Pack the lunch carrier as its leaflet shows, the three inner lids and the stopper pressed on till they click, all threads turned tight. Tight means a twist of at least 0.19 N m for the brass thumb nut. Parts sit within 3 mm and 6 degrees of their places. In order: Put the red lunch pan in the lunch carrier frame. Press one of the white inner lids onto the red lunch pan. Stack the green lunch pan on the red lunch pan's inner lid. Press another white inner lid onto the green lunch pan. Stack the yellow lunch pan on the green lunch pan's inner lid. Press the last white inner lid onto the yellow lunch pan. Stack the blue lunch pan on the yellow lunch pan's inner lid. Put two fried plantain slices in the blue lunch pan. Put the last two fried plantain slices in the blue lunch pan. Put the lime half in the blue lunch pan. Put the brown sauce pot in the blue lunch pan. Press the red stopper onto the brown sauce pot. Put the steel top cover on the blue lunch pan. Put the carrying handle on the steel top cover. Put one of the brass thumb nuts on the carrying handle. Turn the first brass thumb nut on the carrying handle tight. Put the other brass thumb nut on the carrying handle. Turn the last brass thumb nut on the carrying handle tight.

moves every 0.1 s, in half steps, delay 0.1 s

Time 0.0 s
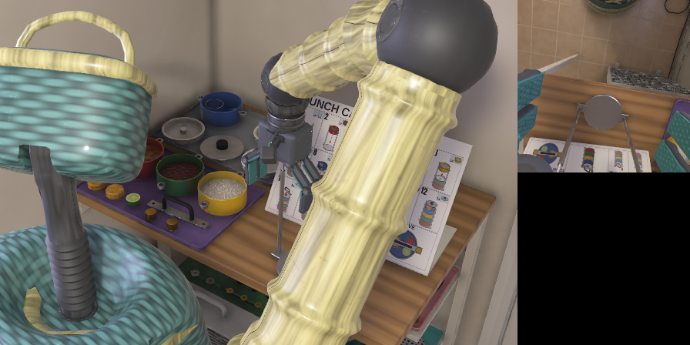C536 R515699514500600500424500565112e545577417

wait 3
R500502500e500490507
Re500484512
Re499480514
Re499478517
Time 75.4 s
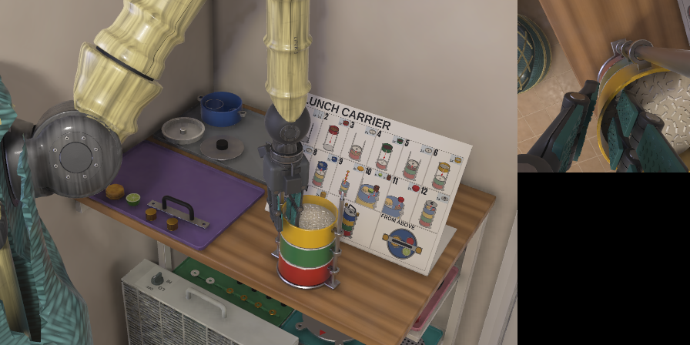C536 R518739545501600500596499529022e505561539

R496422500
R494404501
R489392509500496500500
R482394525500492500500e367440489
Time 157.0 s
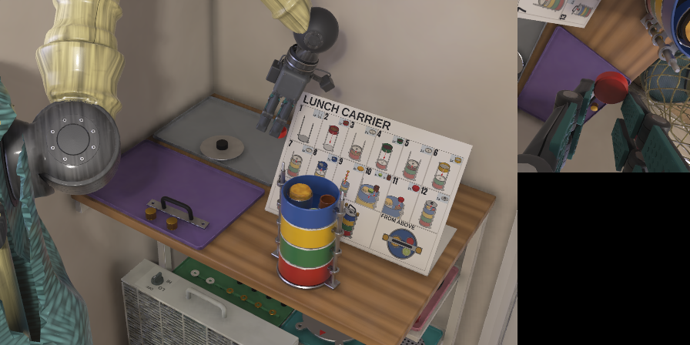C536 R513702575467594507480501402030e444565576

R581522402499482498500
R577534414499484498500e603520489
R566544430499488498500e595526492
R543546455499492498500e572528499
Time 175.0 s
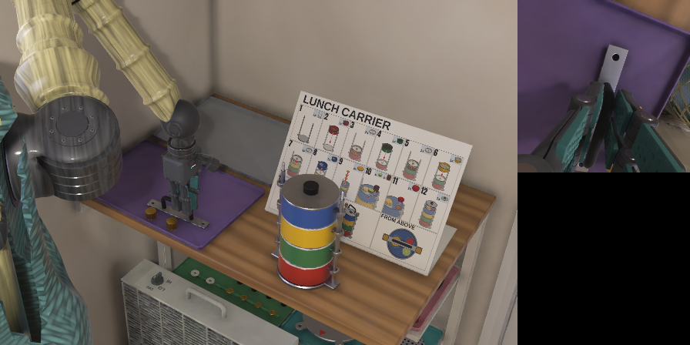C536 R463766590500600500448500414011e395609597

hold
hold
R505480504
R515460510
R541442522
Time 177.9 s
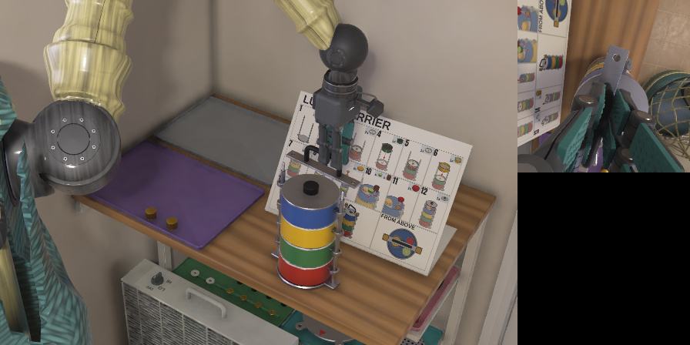C536 R541702547500600500437500423010e452567576

hold
R498500501
hold
R497498499
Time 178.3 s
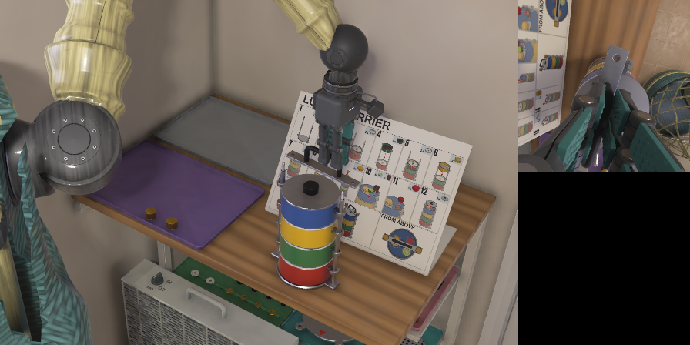C536 R541702548500600500437500423010e452567576

hold
hold
R483500491
R471502483
R472506484
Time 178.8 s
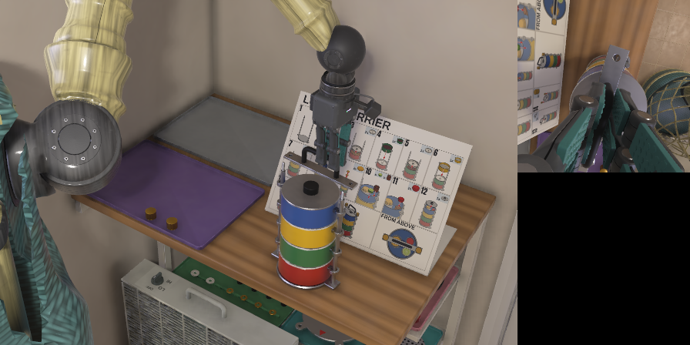C536 R539703546500600500437500423010e452567576

R483508491
R493512497
R500516500499500503500
R500510500
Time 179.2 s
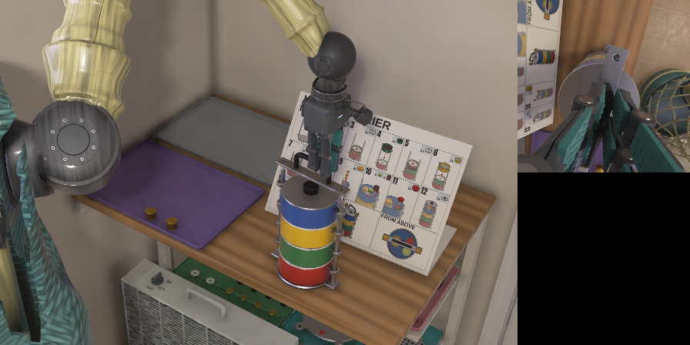C536 R536705545500600500437500423010e451566576

R499502498500500500500
R496496498
hold
hold
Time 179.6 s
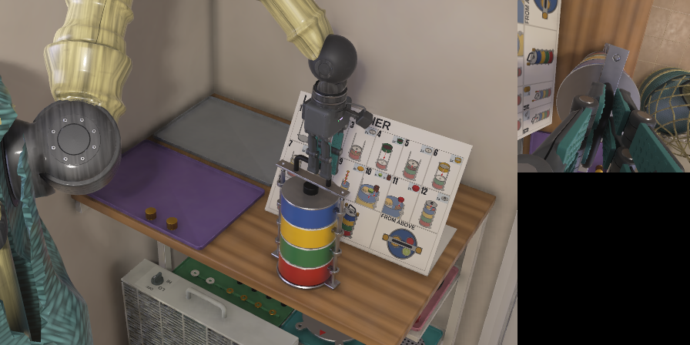C536 R536706545500600500437500423010e452566576

hold
R500508500e510498497
R500516500
R499518498
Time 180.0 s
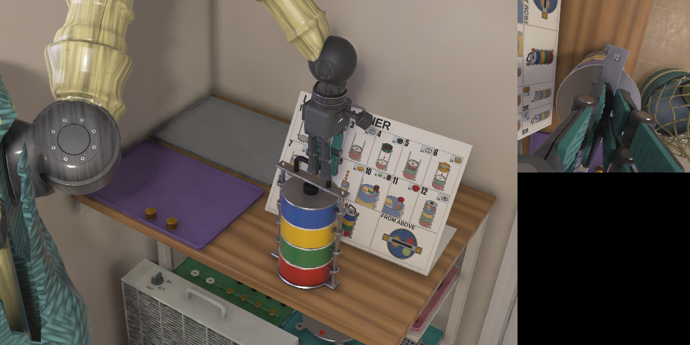C536 R536707545499600500437499423010e453566576

R499514498
R498508501
hold
hold
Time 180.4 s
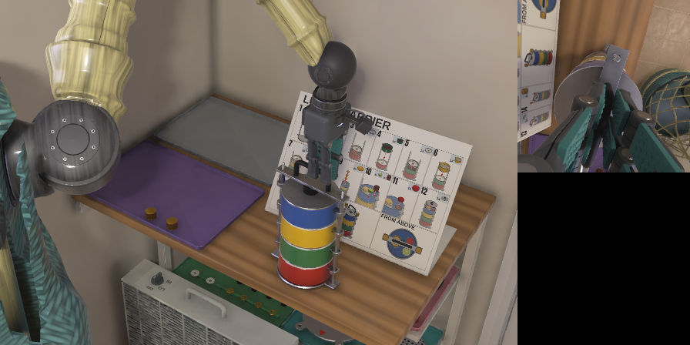C536 R536709545500600500437500423010e455567576

R498508501500500500515
hold
hold
hold
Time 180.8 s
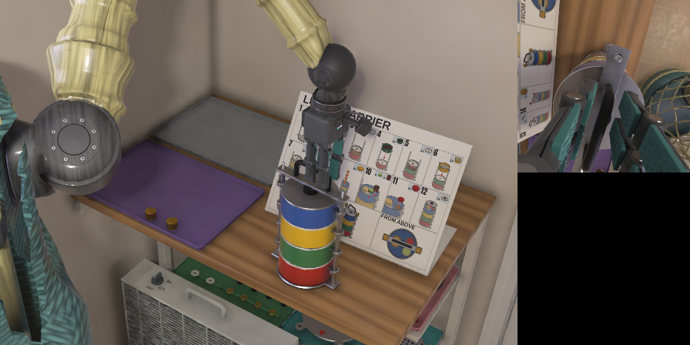C536 R536710545500600500437500423025e456567576

hold
hold
hold
R499480498
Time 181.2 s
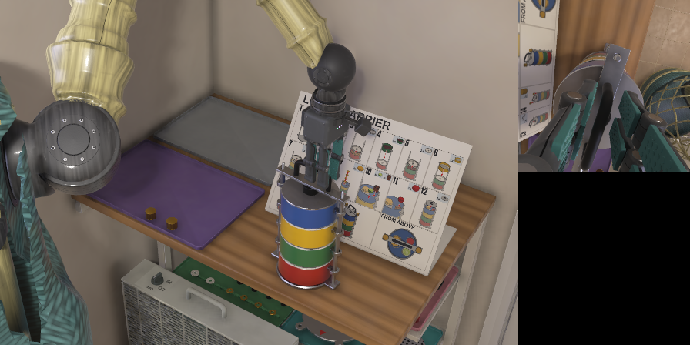C536 R536710545500600500437500423025e456567576

R497456499
R488438503500494500500
R474436511500488500500e437474484
R452456522500478500500e430472481
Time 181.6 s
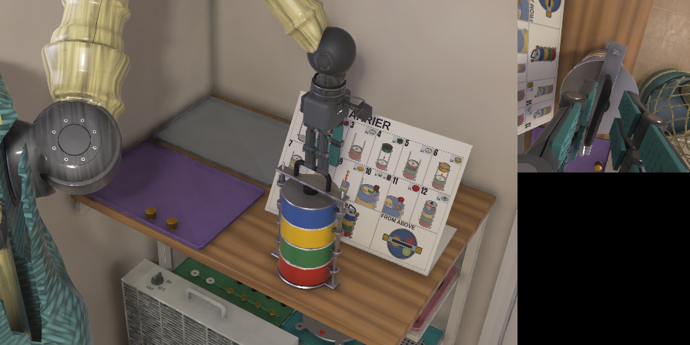C536 R534701546500600500439500421025e449565575

R433486533500466500504e428476480
R416518543499456498500e435482481
R404540550498450501508e446484484
R400556551500448500500e461488486
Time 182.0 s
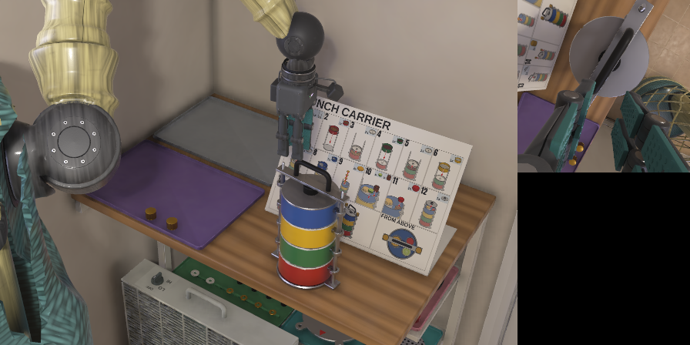C536 R519700553500600500463500407033e434560571

R402566550500450500505e478492490
R405570548501452502500
R408574548501452502504
R410578545501454502500
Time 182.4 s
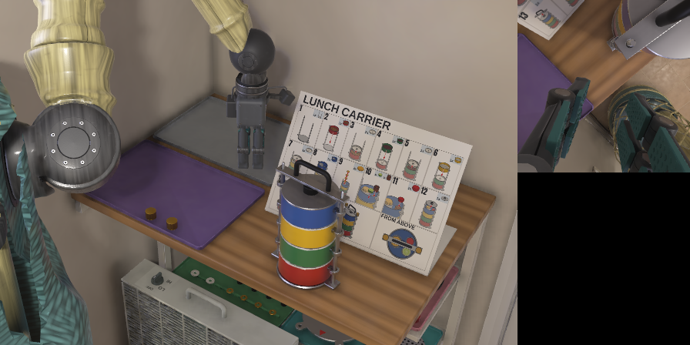C536 R498714564500600499499499400043e428558569

R410580545501456502505
R413582545503456501500e552514518
R415584544503456501500e569522522
R416586543501456502503e572534531
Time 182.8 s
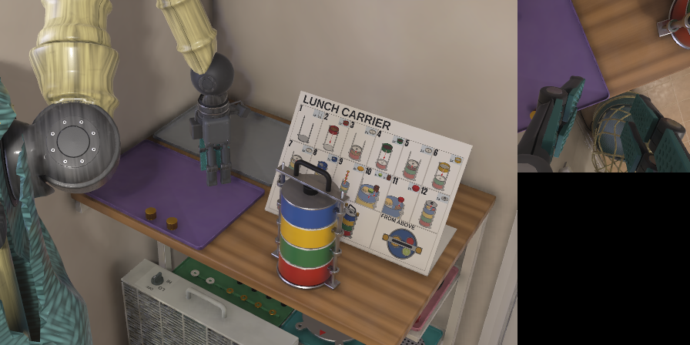C536 R477735575501600500537499407049e435563575

R420586541501458502500e529556548
R428580536501464502500e460574561
R439572530501472502500e414582563
R455556522503480501500e418570549
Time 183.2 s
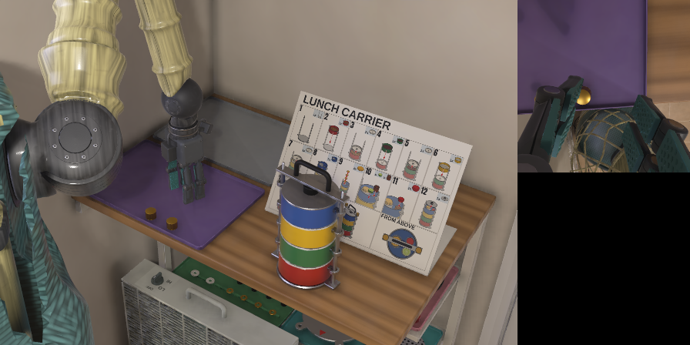C536 R463750582500600499559499419052e435573583

R475540513503488501500e442552532
R491522505501494502500e470528516
Re491510505
R500500500
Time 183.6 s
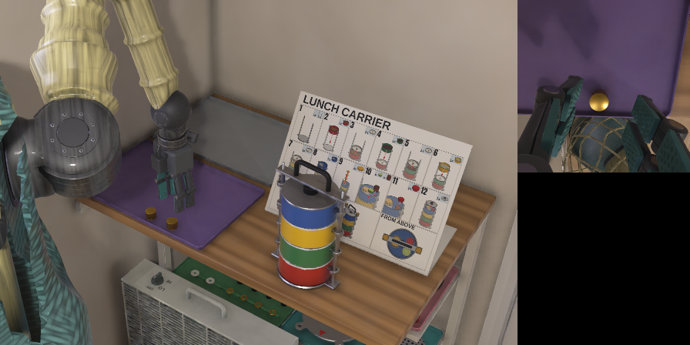C536 R459758585500600499565500424052e423585591

hold
R500502500500500500488
R501518502
R502538503500500500488
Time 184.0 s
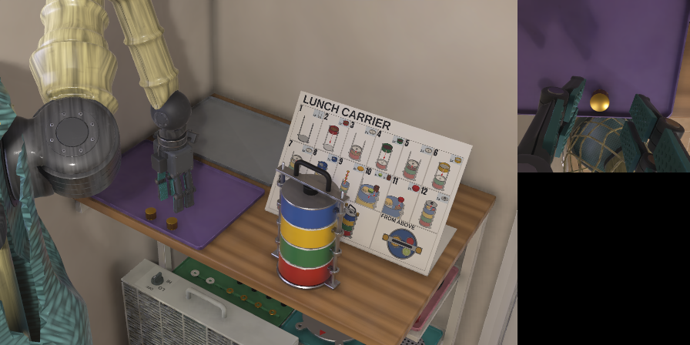C536 R458758585500600500565500424041e423585591

R501546506
R499546505
R498542501
R499536498
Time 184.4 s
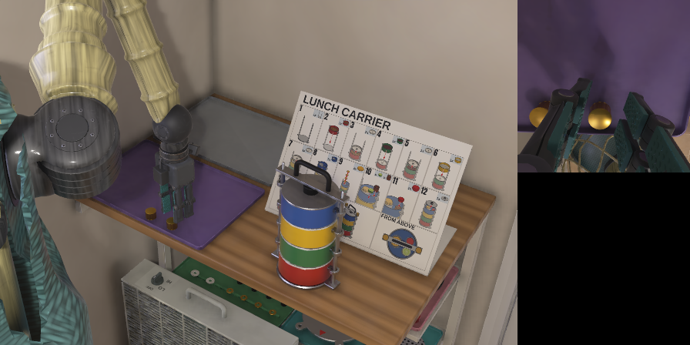C536 R459768586500600499565499424036e419596597

R499520498
R500506500
hold
R501500497502500499484
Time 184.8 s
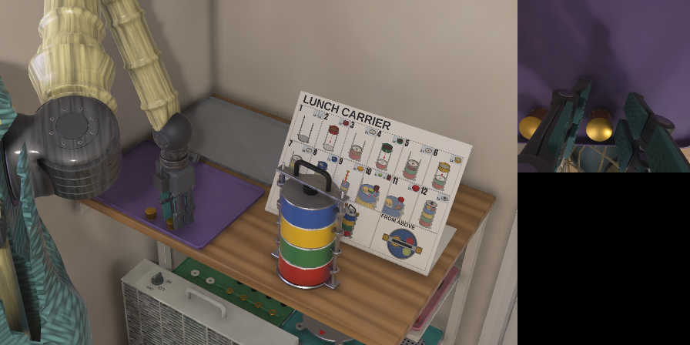C536 R459772586500600500565500424036e416602599

hold
R497500499500500500500
hold
hold
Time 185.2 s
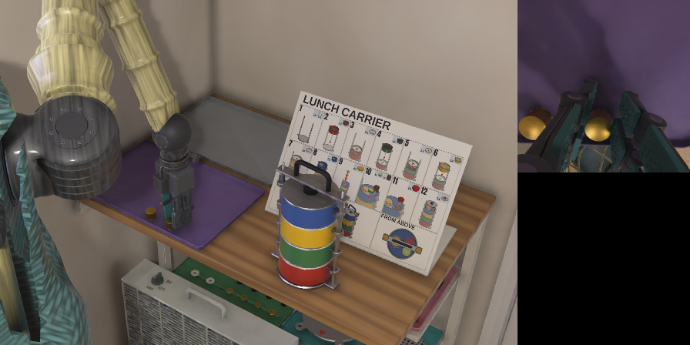C536 R459772586500600500565500424025e414603600

R500498500
hold
hold
hold
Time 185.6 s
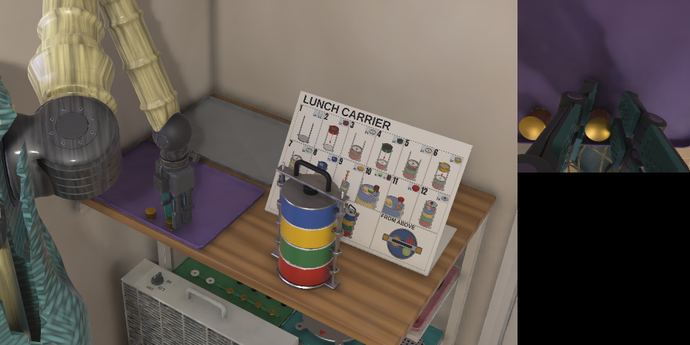C536 R459772586500600500565500424025e415602599

hold
hold
hold
R501498497
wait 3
R500478500
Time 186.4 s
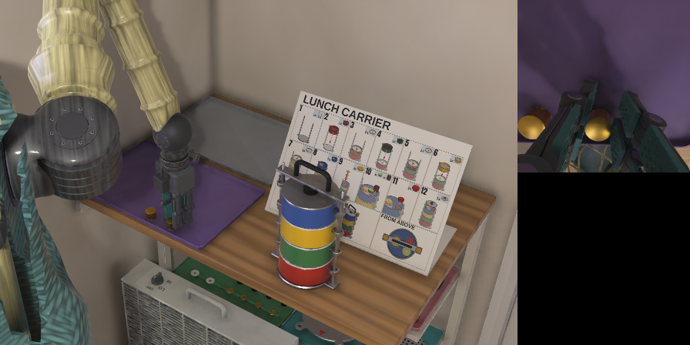C536 R459772586500600500565500424025e415602599

R500454500
R502424496
R509400492
R524386486e546378426
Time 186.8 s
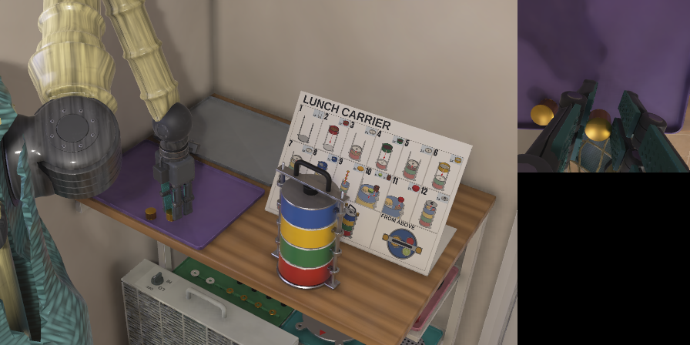C536 R459760585500600500565500424025e422584591

R540382478e526388419
R552386471e511402421
R563392465
R575402457
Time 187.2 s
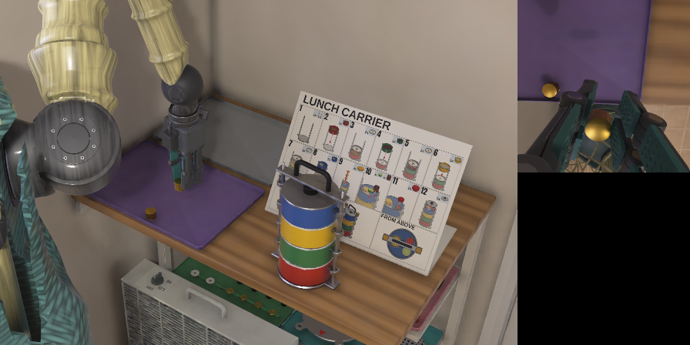C536 R467738581500600501566501424025e426567578

R583408455
R588416452
R593422449
R598430446
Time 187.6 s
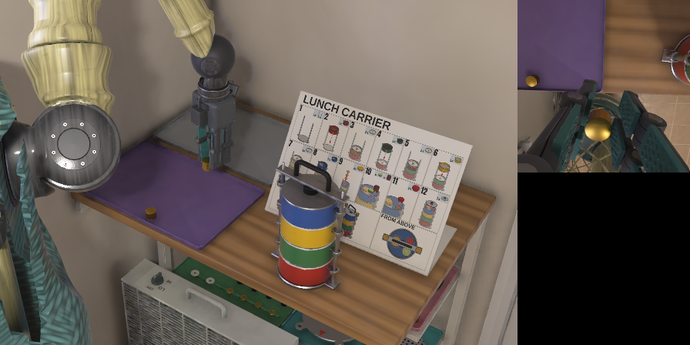C536 R486716570499600501565501424025e425554564

R602436444
R606444443
R608450442e557486482
R610458439e570490484
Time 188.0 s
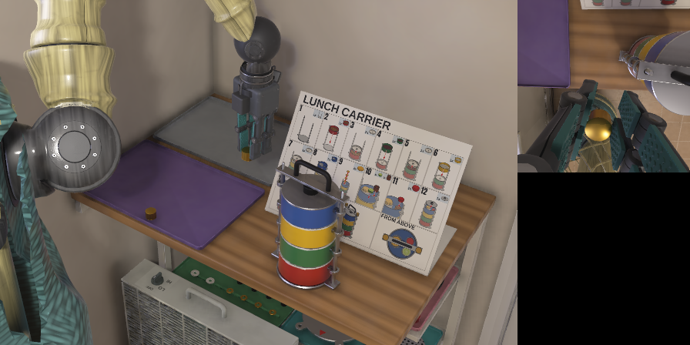C536 R505704560499600501565501424025e432550560

R612468438e579496488
R615482438e593502488
R613498439e603508489
R596522447498502497500e606516490
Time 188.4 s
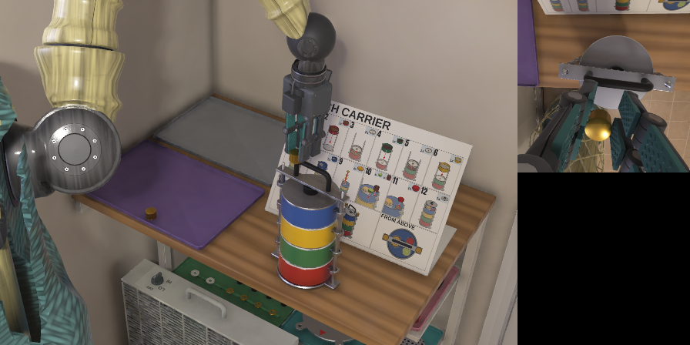C536 R528697546499600501565501424025e450548555

R576542459e601522493
R546546475e577522496
R519540489e552518497
R503522498e525510499
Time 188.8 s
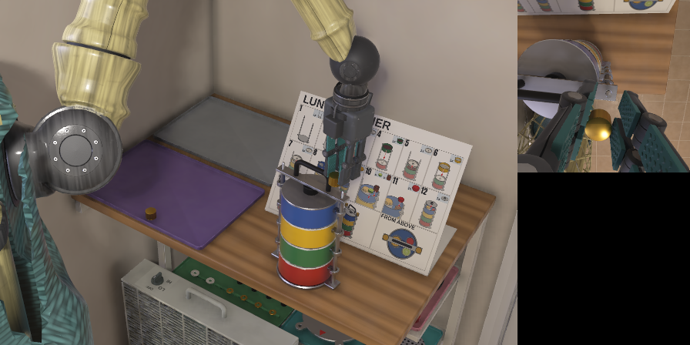C536 R545704538499600500565500424025e471552553

R499506498e507504500
Re503500501
R499498498
R501498502
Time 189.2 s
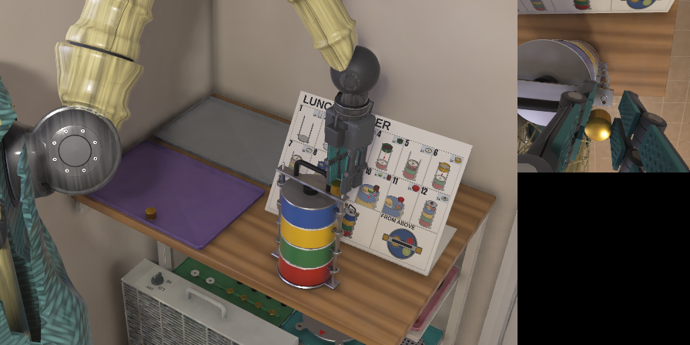C536 R545708537500600500565500424025e474553553

R510502508
R518504515
R514508512501500502500
R506510506
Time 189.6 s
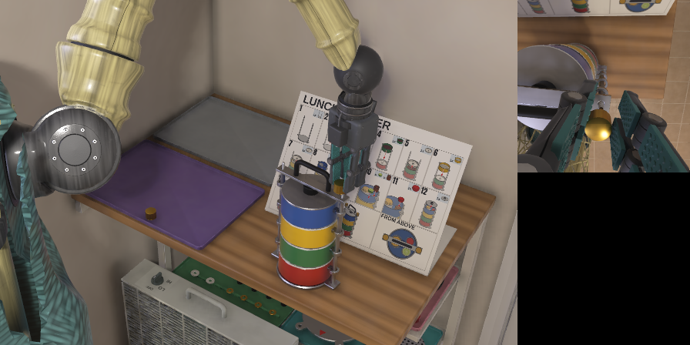C536 R547708539500600500565499424025e475554555

R503510501
R499510498
hold
R500510500
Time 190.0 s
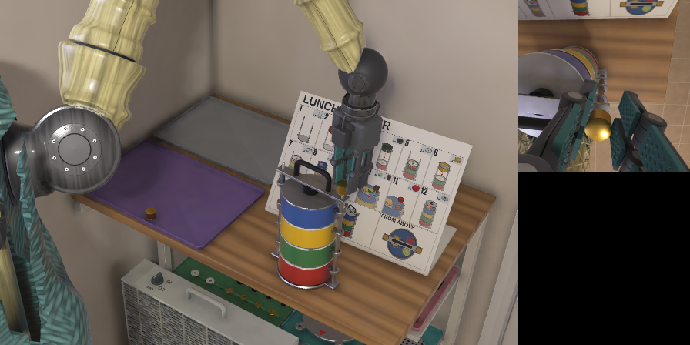C536 R548710539499600500565500424025e478556555

hold
hold
R499502498501502497500
R501506497501510497500
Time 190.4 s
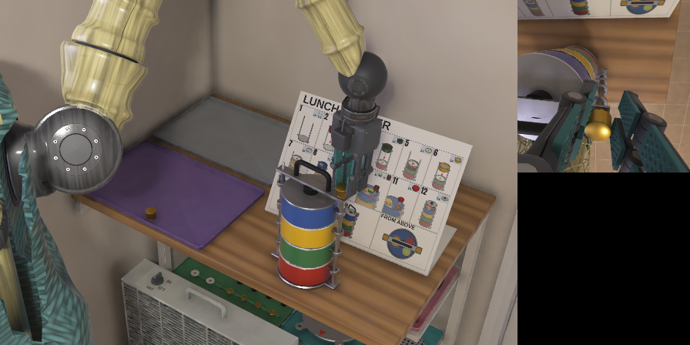C536 R549711540499600500565501424025e479556555

R505508492500548500500
R506508487501590502500e478544564
R504508484498610501500e472554573
R499504479498616501500e468558575
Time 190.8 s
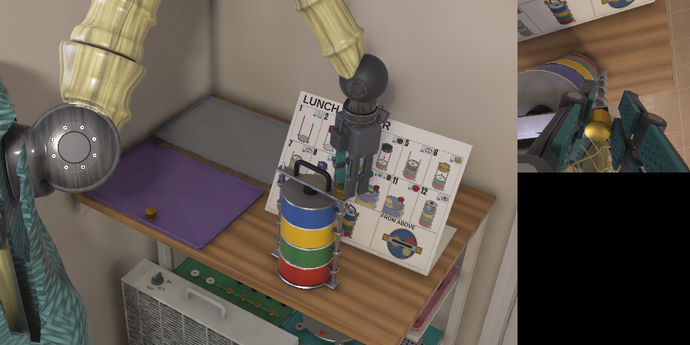C536 R550712538500600501524501403025e475563565

R494502478500618500500e469560572
R490502480498618501500e469560570
R487502482498616501500e470558562
R484502484498614501500e469558558
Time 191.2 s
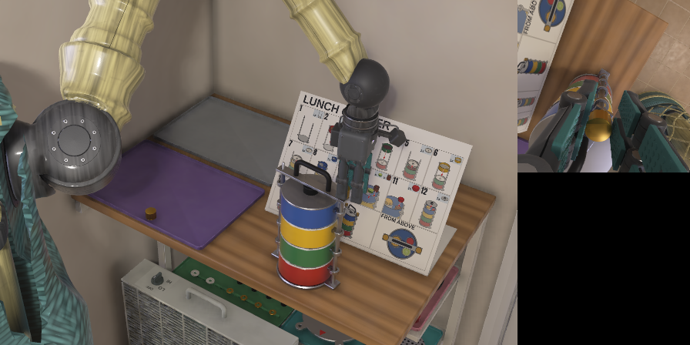C536 R549712535500600501450501414025e471572576

R483502487498612501500e469558554
R480502491499610503500e470554548
R480502493499608503500e470552544
R479502496499608503500e470548539
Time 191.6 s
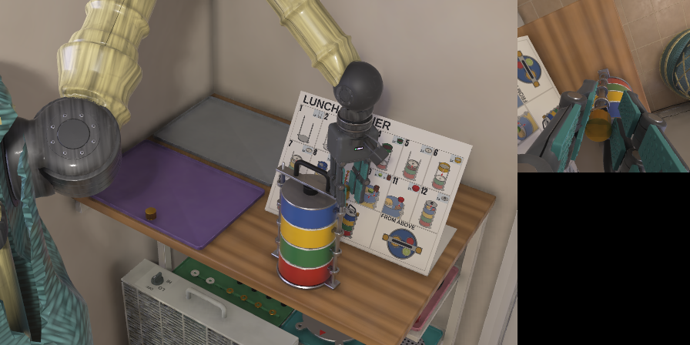C536 R546712533501600501402501479025e465583586

R483502499498584504500
R490502499498540504500
hold
hold
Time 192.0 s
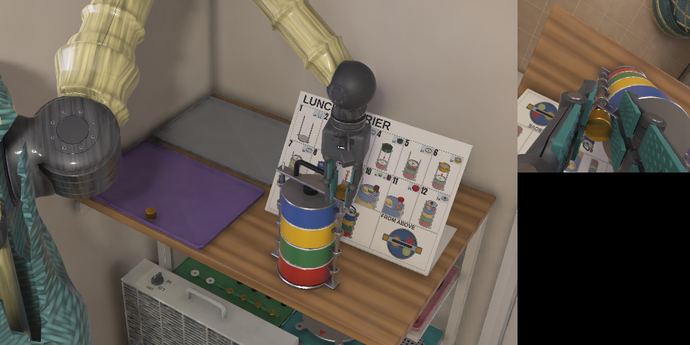C536 R544712533501600500407501536025e460590592

R503500493498456501510
R509498492498412501505e526466473
R513498495498394501500e530454464
R516496500499392498500
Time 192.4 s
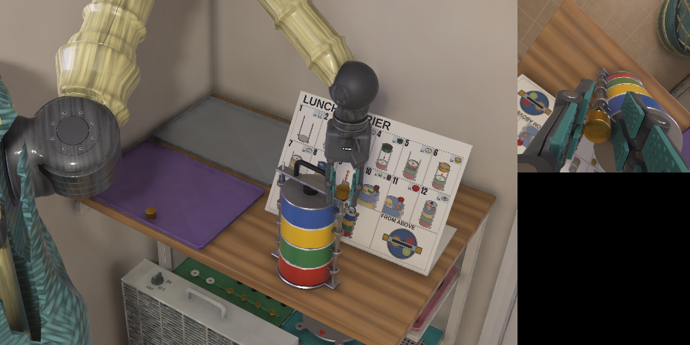C536 R545712532500600500400500506030e463587589

R515498505499392498500
R512498512499390498500e527452456
R513498513500388500500e529446448
R511498514500384500500e527446444
